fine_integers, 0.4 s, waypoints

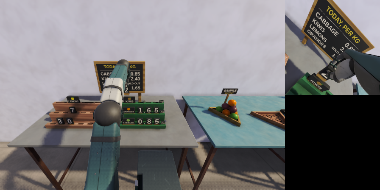R 64 -701 276, -1 -7 -100, 0 -100 7, 7, tips 15 36 124, 24 58 125, 7 58 125. Base. Head -90 28. Camera -60 82 630, 0 -88 -47, -100 0 0
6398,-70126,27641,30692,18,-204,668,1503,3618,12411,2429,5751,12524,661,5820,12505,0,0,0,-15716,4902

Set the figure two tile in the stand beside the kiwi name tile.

6401,-70078,27702,30654,20,-205,0,1688,5136,11881,2282,5070,12311,551,5199,12205,-7960,0,1,-15712,4902
